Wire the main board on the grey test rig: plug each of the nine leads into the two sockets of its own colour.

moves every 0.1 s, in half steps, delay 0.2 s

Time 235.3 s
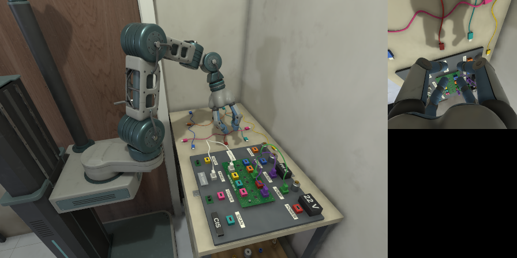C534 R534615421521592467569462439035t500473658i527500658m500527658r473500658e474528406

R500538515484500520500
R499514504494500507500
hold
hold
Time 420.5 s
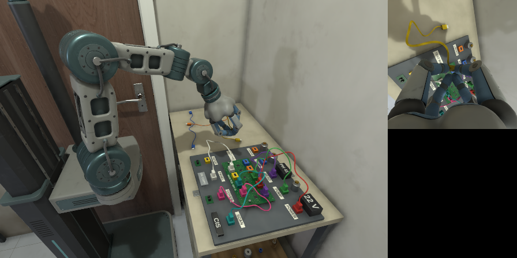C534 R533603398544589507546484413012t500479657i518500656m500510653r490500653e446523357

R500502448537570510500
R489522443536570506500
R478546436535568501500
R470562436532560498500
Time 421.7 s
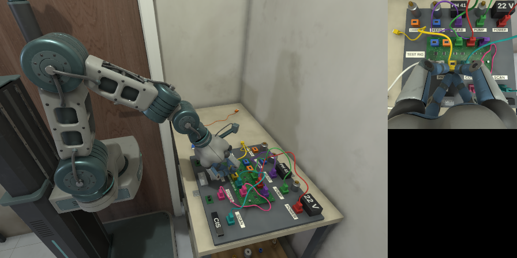C534 R525622371549587511454536419013t500478657i518500657m500510653r489500654e437523349

hold
Rr501500499
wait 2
R508504500501496496500e502508499
R517508498502492494500
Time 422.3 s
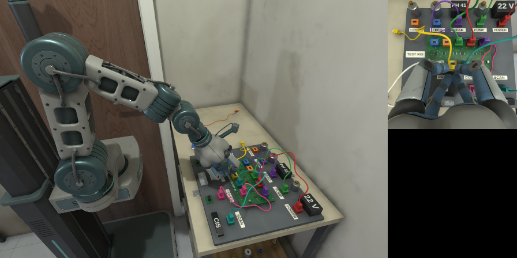C534 R525622371549587511454536418015t500478657i518500657m500511654r488500654e437523349

R519510499502492494500
R516508500501494496500
R510508501501494498500
R506508500
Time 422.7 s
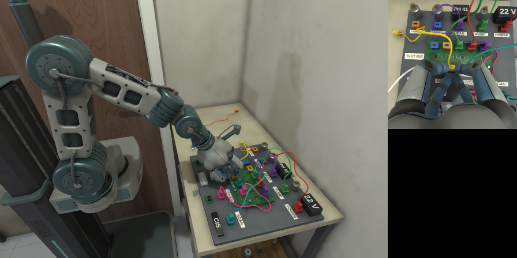C534 R529624371551585515460538416015t500478657i518500657m500511654r488500654e440524349

R502508499
R499508502501500498500
R499508502
R500508500t500508497i491500496m500498499r502500499
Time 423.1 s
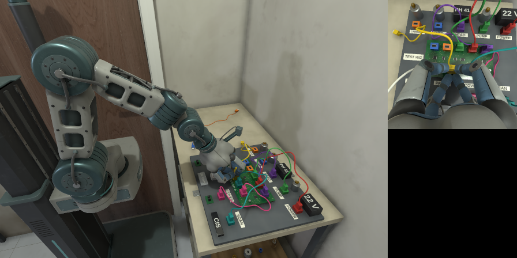C534 R529625371551585515462538416015t500478657i518500657m500511654r488500654e441525349

R500508500t500509496i489500495m500496498r504500498
R500508500t500510496i487500494m500494497r506500497
R500508500t500511495i485500493m500493496r508500496
Rt500512494i483500491m500491495r509500495
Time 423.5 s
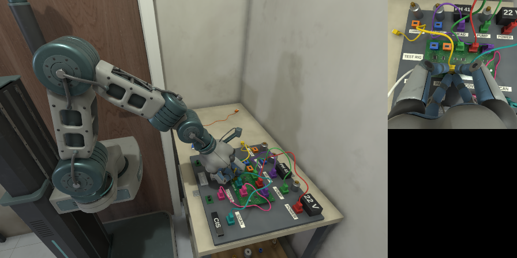C534 R530626371552584515462539416013t500478657i518500657m500510654r489500654e442525349

Rt500514494i481500490m500490494r510500494
hold
Ri482500490
hold
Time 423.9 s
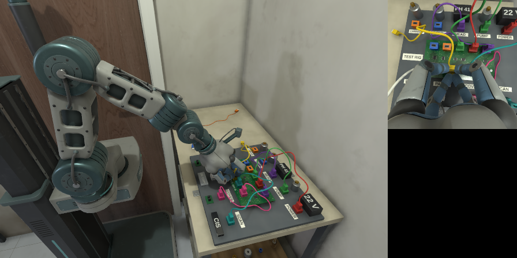C534 R530626371552584515462539416012t500479657i518500657m500510653r490500653e442525349

Rt500514493i480500489m500489493r511500493
R498504501t500516492i478500488m500487492r513500492
hold
R496504501i478500487m500487492
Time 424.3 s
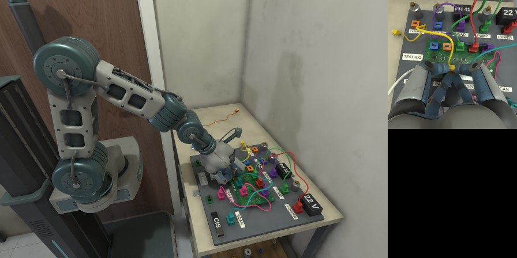C534 R530626371552584515462539416011t500479657i518500656m500509653r490500653e442525349

Rr513500492
R494504500
hold
R496506501
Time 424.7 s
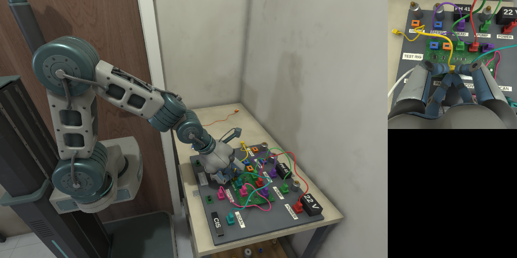C534 R529626371552584515462539416011t500479657i518500656m500509653r491500653e441525349

hold
R496506501499502502500
hold
hold
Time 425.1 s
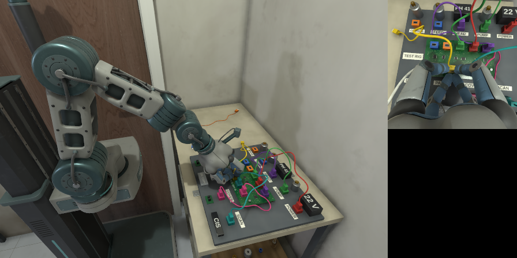C534 R529626371552584515461539417011t500479657i518500656m500509653r491500653e441525349

hold
hold
R497506497499494502500
R495508495500488500500
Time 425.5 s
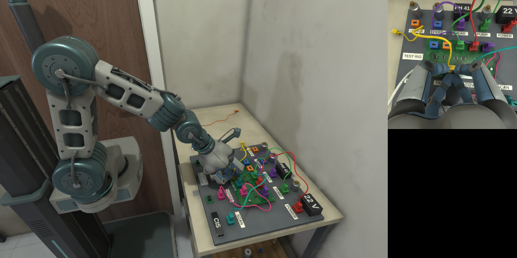C534 R529626371552584515461539416011t500479657i518500656m500509653r491500653e441525349

R495508496500486500500
R496508499499488502500
R498508501499496502500
R495510503499504502500
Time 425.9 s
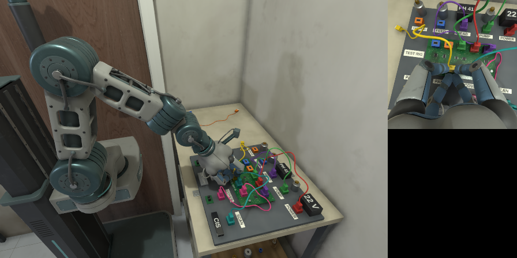C534 R529626371551584520468539414011t500479657i518500656m500509653r491500653e441525348

R495510503499510502500
R496510501499510502500
R496510499499502502500
R496510499499494502500
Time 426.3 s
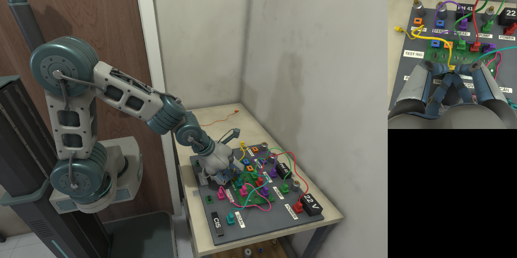C534 R529626371552584517464539416011t500479657i518500656m500509653r491500653e441525348

hold
hold
hold
hold
